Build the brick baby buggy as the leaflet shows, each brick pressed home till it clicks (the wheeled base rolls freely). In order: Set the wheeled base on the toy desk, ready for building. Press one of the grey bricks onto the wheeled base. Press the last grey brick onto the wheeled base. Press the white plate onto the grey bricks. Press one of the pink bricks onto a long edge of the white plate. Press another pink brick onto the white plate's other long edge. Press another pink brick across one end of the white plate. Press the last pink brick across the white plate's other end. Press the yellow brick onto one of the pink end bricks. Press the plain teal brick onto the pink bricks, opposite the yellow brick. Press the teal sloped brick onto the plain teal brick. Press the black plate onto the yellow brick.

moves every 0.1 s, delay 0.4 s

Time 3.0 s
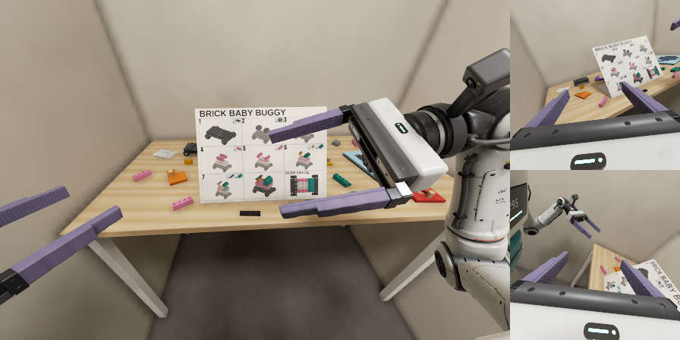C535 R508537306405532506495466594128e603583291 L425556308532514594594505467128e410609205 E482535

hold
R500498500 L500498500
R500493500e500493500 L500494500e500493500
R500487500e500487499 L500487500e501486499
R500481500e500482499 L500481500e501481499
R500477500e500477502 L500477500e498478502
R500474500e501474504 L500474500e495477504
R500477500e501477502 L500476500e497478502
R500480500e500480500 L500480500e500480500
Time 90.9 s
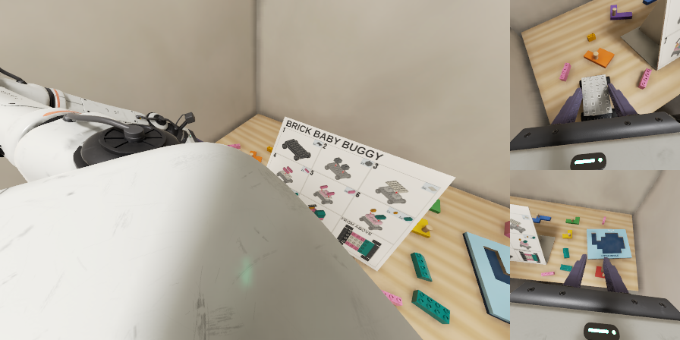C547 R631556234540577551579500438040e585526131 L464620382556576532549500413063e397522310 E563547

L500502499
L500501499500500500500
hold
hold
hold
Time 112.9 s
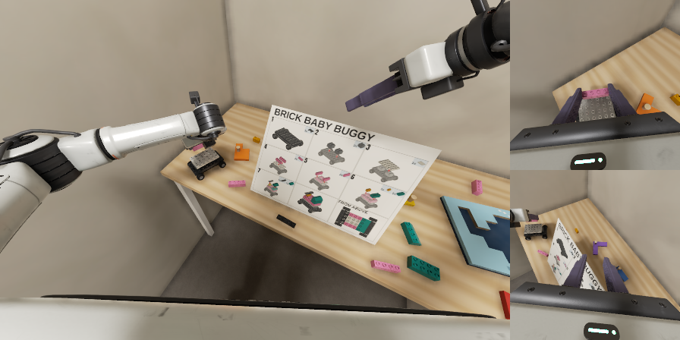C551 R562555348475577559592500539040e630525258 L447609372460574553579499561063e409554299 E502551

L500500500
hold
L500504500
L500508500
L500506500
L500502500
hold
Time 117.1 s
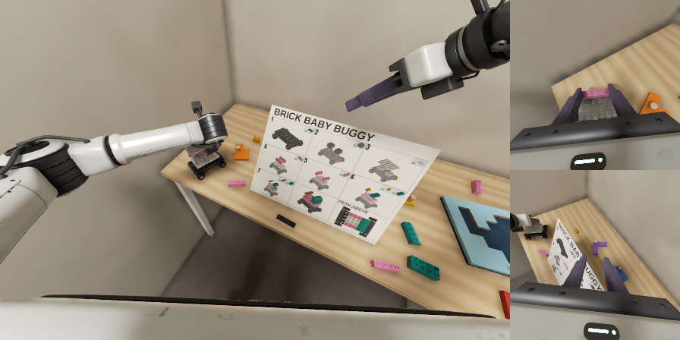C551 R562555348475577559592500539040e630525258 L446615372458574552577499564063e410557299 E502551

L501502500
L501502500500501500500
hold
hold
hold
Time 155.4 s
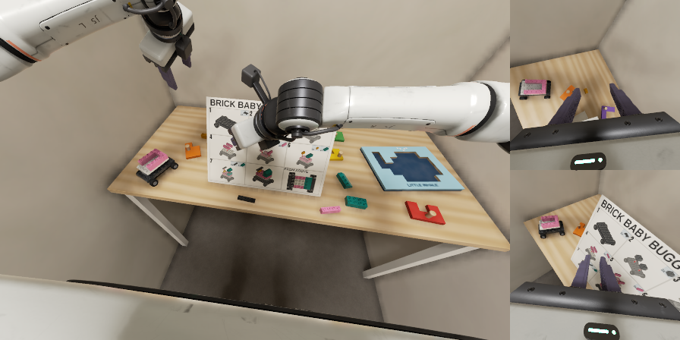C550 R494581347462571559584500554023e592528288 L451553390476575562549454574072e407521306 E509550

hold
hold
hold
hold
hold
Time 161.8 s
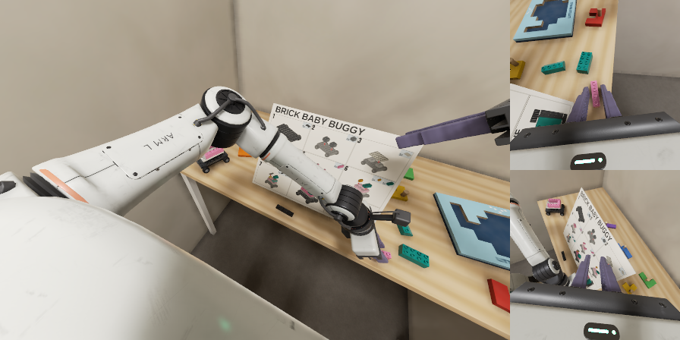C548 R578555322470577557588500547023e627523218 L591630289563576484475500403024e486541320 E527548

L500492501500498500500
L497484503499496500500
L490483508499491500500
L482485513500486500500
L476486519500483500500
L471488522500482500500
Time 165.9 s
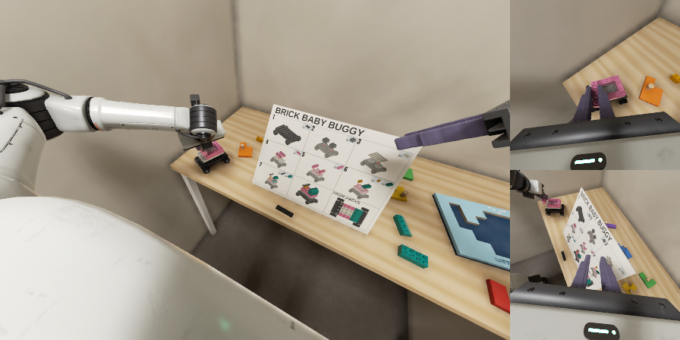C548 R578556322470577557588500547023e627524217 L447607379466576556585500552015e400538319 E527548

hold
hold
L500502499500499500500
L499505499
L499510499500499500500
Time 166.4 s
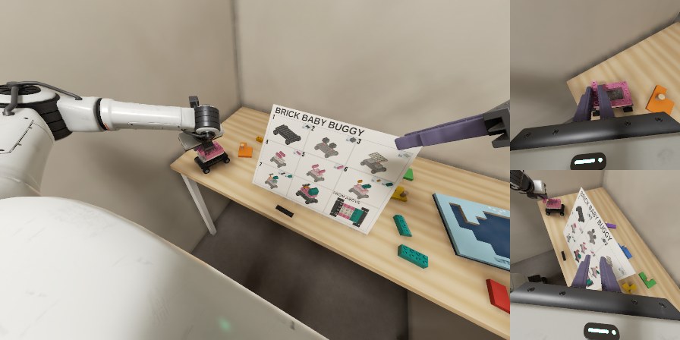C548 R578556322470577557588500547023e627524217 L444609380460575552580500561015e402539320 E527548

L500514500
L501512501
L502506501
L501502500
L500501500
hold
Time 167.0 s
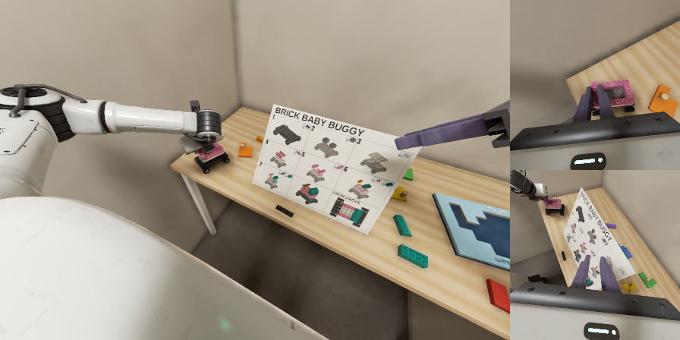C548 R578556322470577557588500547023e627524217 L444613380459575551579500562015e403541321 E527548

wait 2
L500501500
L500502500
L500503500
L500504500
L500505500
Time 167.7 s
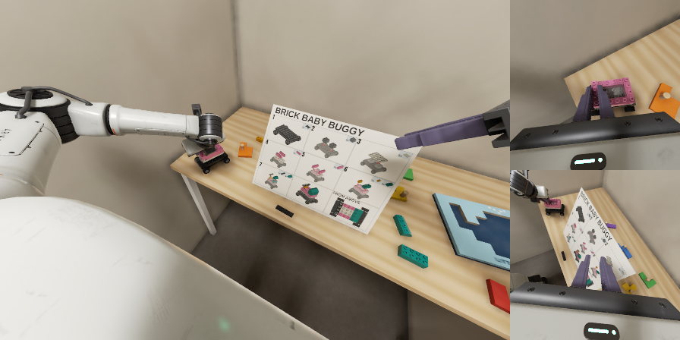C548 R578556322470577557588500547023e627524217 L444615380459575552579500562015e404542321 E527548

L499508499498500499500
L499511498
L499513498497500499500
L499514497
L498516497
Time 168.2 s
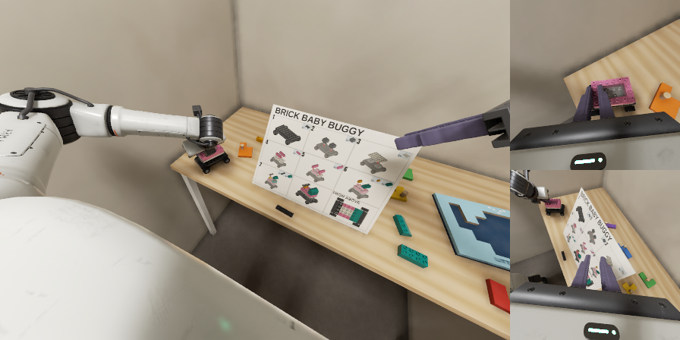C548 R578556323470577557588500547023e627524218 L444616381459575552579500562015e404542321 E527548

hold
hold
L498512497
L498509498498500500500
R499500502 L499506499
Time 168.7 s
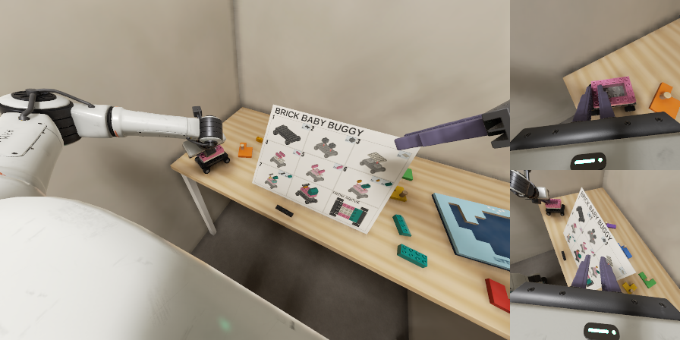C548 R578556323470576557588500547023e627524218 L444616381460575552579499562015e404543322 E527548

L499504499499500500500
hold
hold
hold
hold
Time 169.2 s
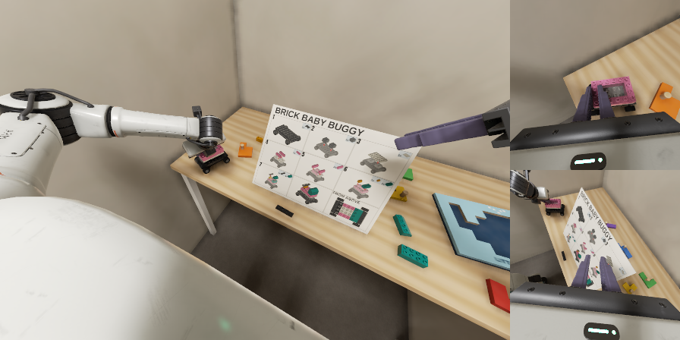C548 R578556323470577557588500547023e627524218 L444616381460575552579499562015e404542321 E527548

L500502500
L500500500500500500510
L500500500500500500509
hold
hold
hold
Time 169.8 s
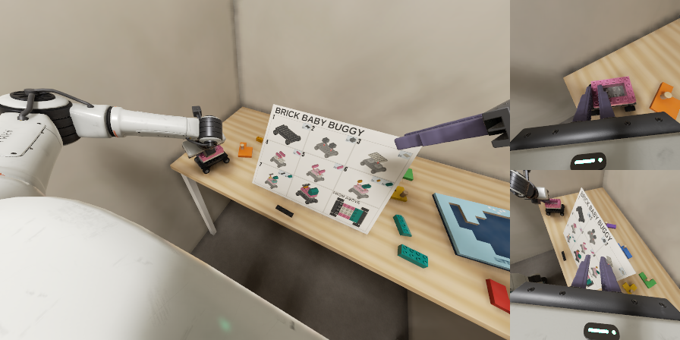C548 R578556323470577557588500547023e627523218 L444616380460575552579500562015e404542321 E527548

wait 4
L501500500e500508499
Le496515496
Le496517495
Le497517495
Le498517495
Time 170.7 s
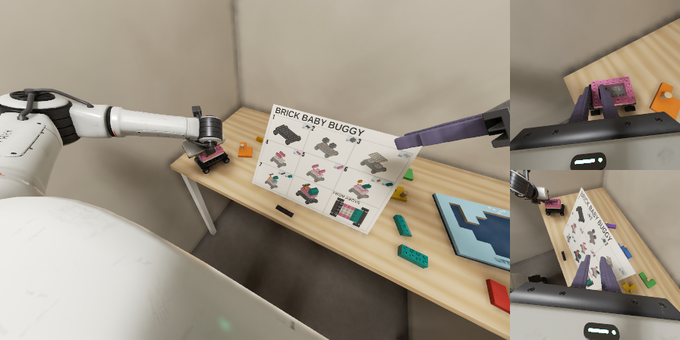C548 R578556322470577557588500547023e627523217 L444616380460575552579500562024e404542321 E527548

Le499517495
Le499519494
Le500519494
Le501519494
Le501519493
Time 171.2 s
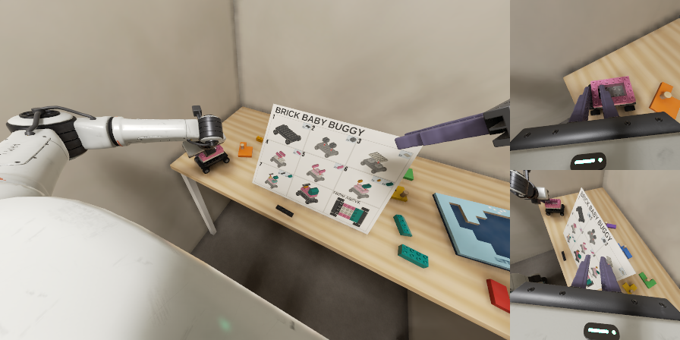C548 R578556322470577557588500547023e627523218 L444616380460576552579500562024e403551319 E527548

Le502519493
L500500500
hold
hold
hold
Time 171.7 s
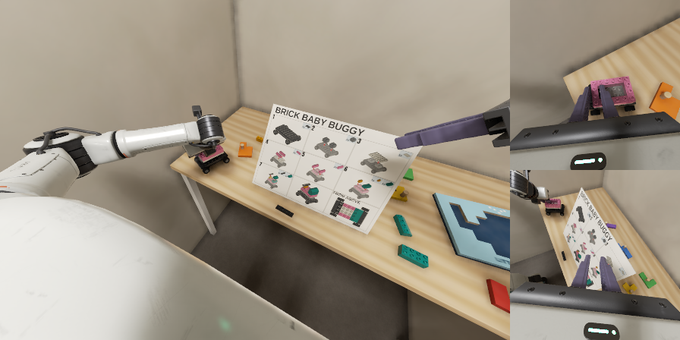C548 R578556322470577557588500547023e627523217 L444616380460576552578500562024e403561315 E527548

hold
L500498500
L500489500
L501478501500501500500e498488504
L507470505500507500500
L514467510500512500500
L521474515500516500500
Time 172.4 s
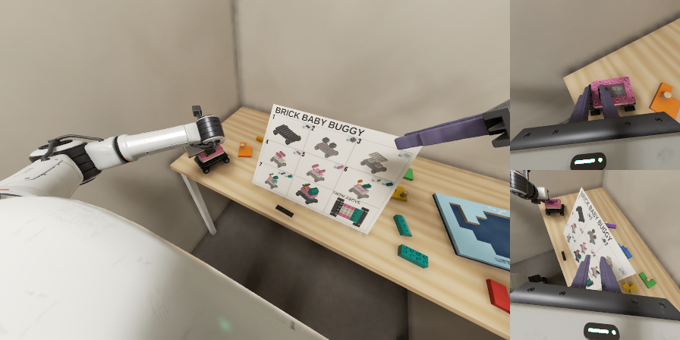C548 R578556322470577557588500547023e627523217 L444616380460575552579500562024e403564314 E527548

L526484518500518500521
L530491520501518500500
L531496520501518500500
L532500520500518500500
L532502521500518500500
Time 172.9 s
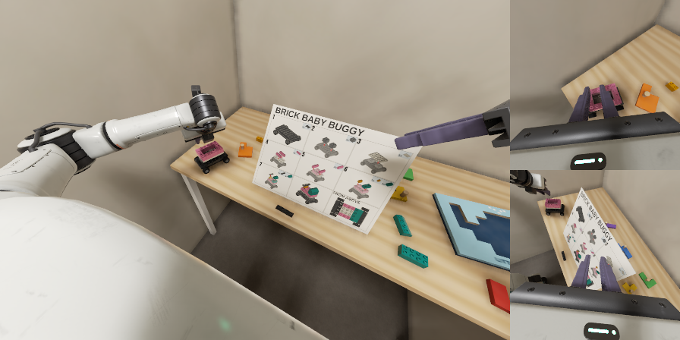C548 R578556323470577557588500547023e627523218 L450601384469575558588500548024e402558316 E527548

L533504521501518500500
L533506520501518499500
L533508520501519499500
L532510521501519500500
L533512520500518500500
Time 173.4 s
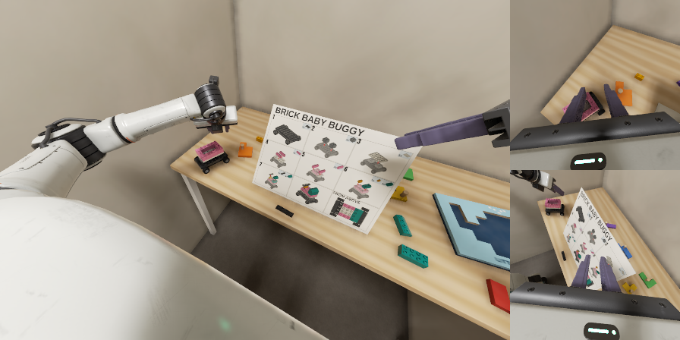C548 R578556322470577557588500547023e627523217 L467599396490575565599500516045e407558319 E527548

L533513520501518499500
L532516520501518499500
L531520520500518500500
L529523519500517500500
L524524517501515499500
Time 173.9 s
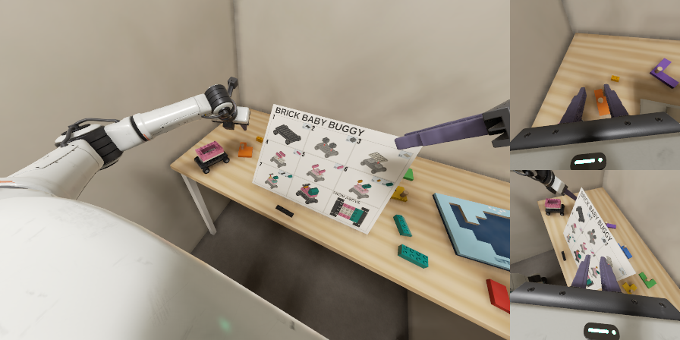C548 R578556322470577557588500547023e627523217 L485604407513575565598500481045e414560322 E527548

L516521512501511499500
L509517508500506500500
L504510504
L502503501501501500500
hold
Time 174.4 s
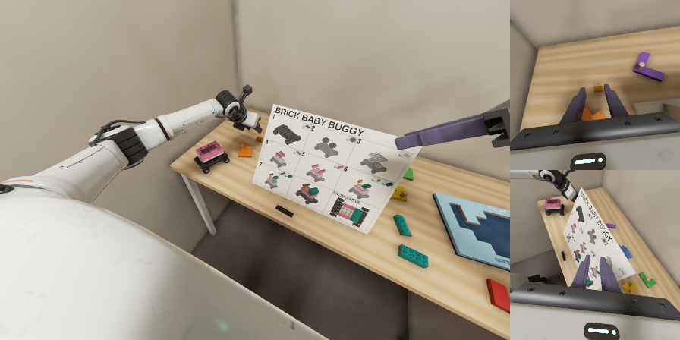C548 R578556322470577557588500547023e627523217 L502615418533574558587500450045e426563325 E527548

hold
hold
hold
Le504510497
Le507517494
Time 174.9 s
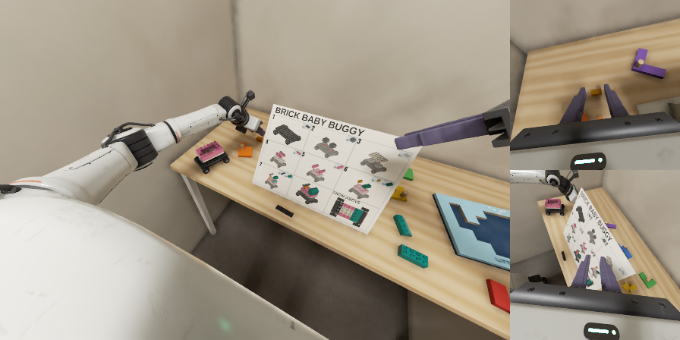C548 R578556322470577557588500547023e627523218 L504620420537574556583500445045e430564326 E527548

Le508517494
Le508515494
Le509515494
Le510514494
hold
hold
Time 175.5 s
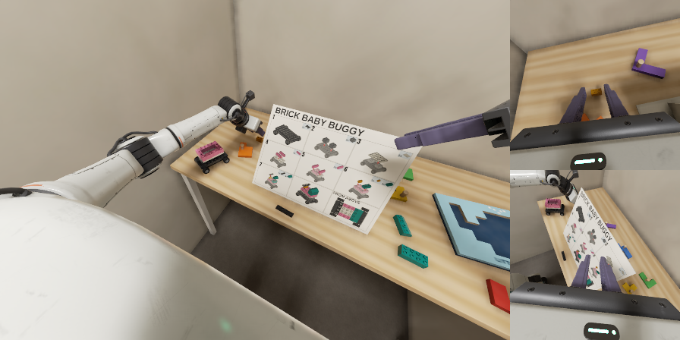C548 R578556322470577557588500547023e627523217 L504620420537574556584500445045e432570324 E527548

L500502501
L503512504
L506522508
L507523508499499500500
L505518507
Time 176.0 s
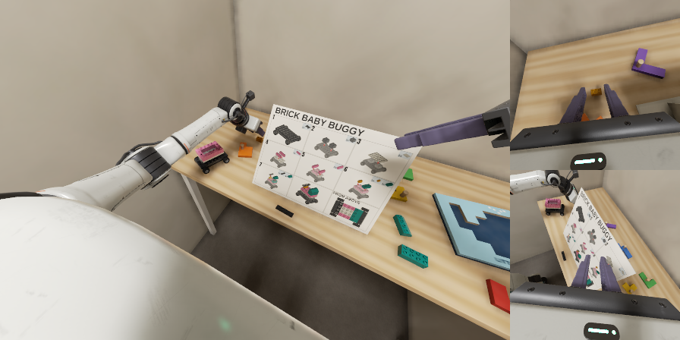C548 R578556322470577557588500547023e627524217 L504620420537574556583500445045e435575321 E527548

L503512504
L501507502
hold
L501501500
L501500500500500500460
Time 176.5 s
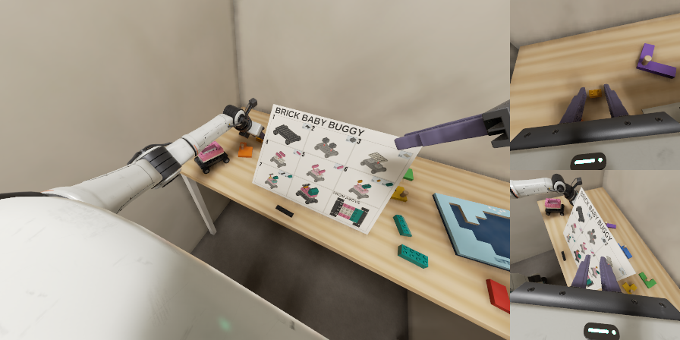C548 R578556322470577557588500547023e627524217 L507629423536575556584500446045e443575322 E527548

L500500500500500500460
L500500500500500500460
hold
L500500500500500500461
hold
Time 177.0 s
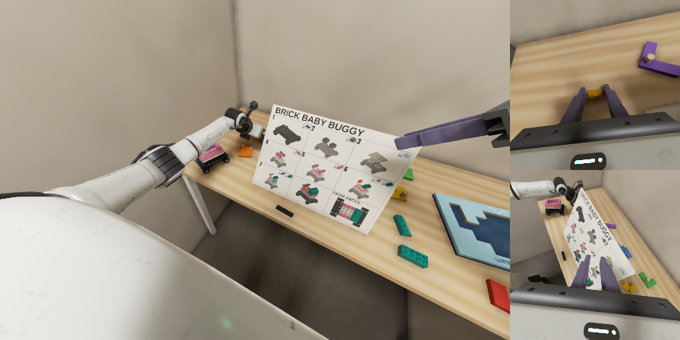C548 R578556322470577557588500547023e627524217 L507631424536575556584500446045e444575322 E527548

hold
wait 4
L500490500500500499500
L500479499
L500467498500501497500e489497502
L499459496499501495500e486496502
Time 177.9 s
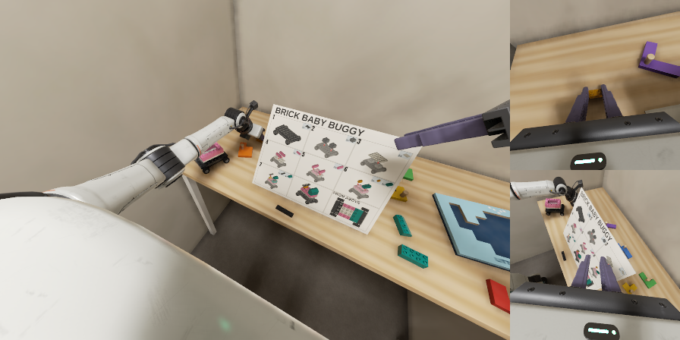C548 R578556322470577557588500547023e627524217 L507631424536575556584500446031e444575322 E527548

L497454491498501494500
L496452487498502494500
L494453482499503494500
L492454479499503494500
L490458475499503494500
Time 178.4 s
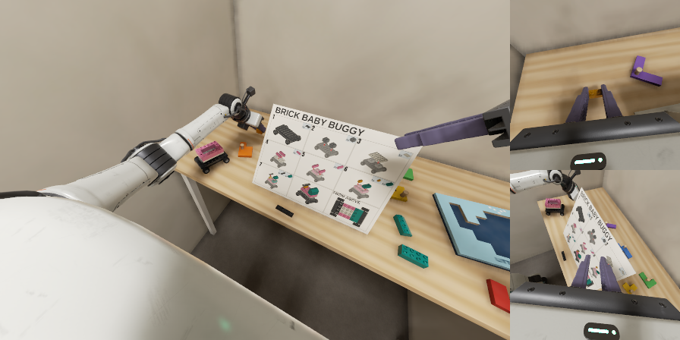C548 R578556322470577557588500547023e627523217 L507615422541573555583495445031e439574322 E527548

L488460472499503494500
L485463469499503495500
L482467467499504495500e470497489
L479471465499505495500e468498486
L476475464499505496500
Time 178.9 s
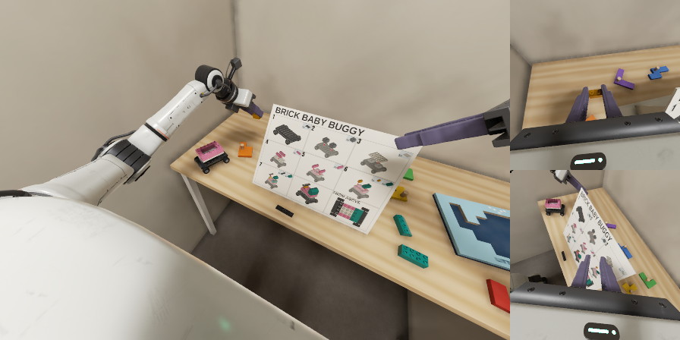C548 R578556322470577557588500547023e627523217 L502590411551568552580485442031e425570322 E527548

L473479463499505496500
L469484464500505497500
L466491467500505498500
L465497471500505499500e462490466
L462505476501506500500e474504466
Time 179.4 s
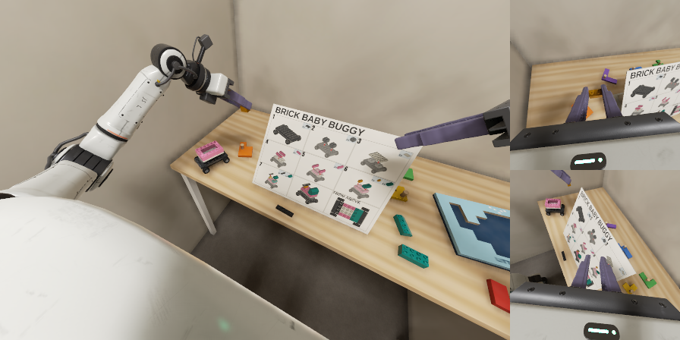C548 R578556322470577557588500547023e627523217 L491572392561564548574478436031e407568315 E527548

L458515482501506502500e485518467
L457525491502505504500
L459533499502504505500
L464539506502504507500
L469543511502503509500
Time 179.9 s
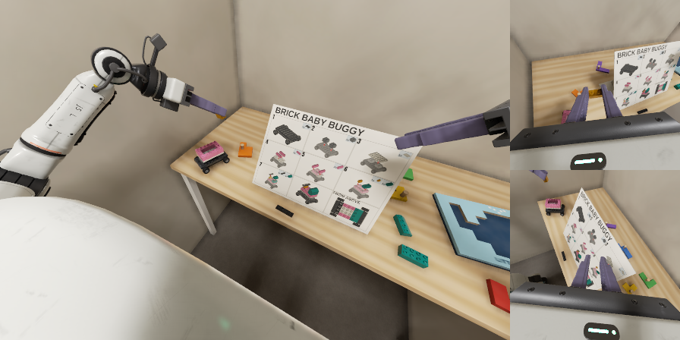C548 R578556323470577557588500547023e627523218 L471570376566561543566478429031e386565298 E527548

L476544511502502509500
L482542510502501509500
L487536508502501509500
L492530505501501508500
L496523503501500506500
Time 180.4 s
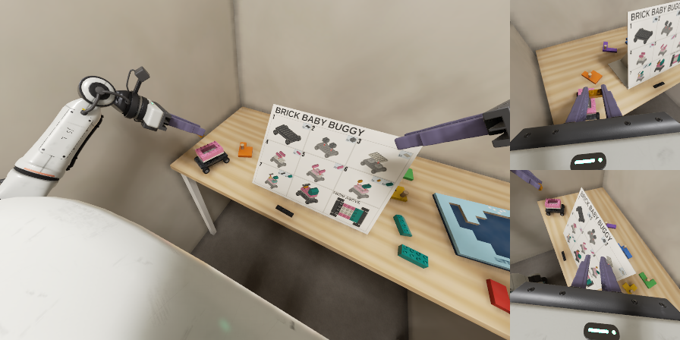C548 R578556322470577557588500547023e627523217 L452590377562567540562488423031e384574286 E527548

L498516501501500504500
L499508501
L500503500
hold
hold
